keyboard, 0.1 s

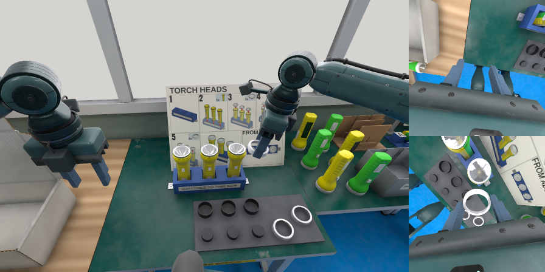R 145 344 370, -17 99 3, 32 3 95, 54. L -240 330 249, 0 100 0, 100 0 6, 52. Base. Head -4 40. Camera 550, 0 64 77, 100 0 0

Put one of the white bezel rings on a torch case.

R> a12 w9 q4 x6
